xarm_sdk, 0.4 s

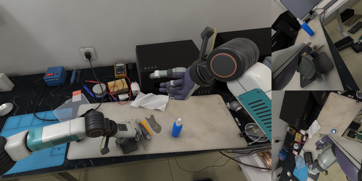R 497 -309 342, 40 85 -34, 21 -45 -87, 69, tips 15 6 122, 24 89 123, 6 89 123, -8 31 79, -18 32 70. L 461 -183 17, -1 1 -100, -22 97 1, 66, tips 15 -4 123, 23 -84 123, 6 -84 123, -8 -30 70, -16 -30 61. Camera 155 -217 687, 68 -3 -74, -11 -99 -5
right.set_servo_cartesian([496.6, -309.0, 342.0, -111.4, -20.9, -16.9])
right.set_gripper_position(626)
right.move_thumb(14.7, 5.7, 121.8)
right.move_index(23.8, 89.3, 122.7)
right.move_middle(6.3, 89.2, 122.8)
right.move_ring(-8.4, 31.2, 78.6)
right.move_little(-18.0, 32.2, 70.2)
left.set_servo_cartesian([460.9, -182.7, 17.3, 179.5, -0.3, -167.1])
left.set_gripper_position(598)
left.move_thumb(15.4, -3.6, 122.5)
left.move_index(23.3, -84.4, 123.2)
left.move_middle(6.4, -83.9, 122.5)
left.move_ring(-7.8, -29.6, 70.3)
left.move_little(-16.3, -29.8, 61.2)

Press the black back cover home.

right.set_servo_cartesian([497.1, -309.2, 341.4, -111.4, -20.9, -16.9])
right.set_gripper_position(629)
right.move_thumb(14.8, 6.0, 121.7)
right.move_index(23.9, 89.0, 122.4)
right.move_middle(6.2, 89.0, 122.8)
right.move_ring(-8.6, 30.6, 77.4)
right.move_little(-17.8, 32.6, 70.8)
left.set_servo_cartesian([460.6, -180.9, 21.9, 180.2, -0.4, -167.0])
left.set_gripper_position(614)
left.move_thumb(15.4, -2.9, 122.5)
left.move_index(23.4, -85.6, 123.1)
left.move_middle(5.5, -84.1, 122.6)
left.move_ring(-7.8, -29.6, 71.3)
left.move_little(-16.3, -29.8, 62.2)
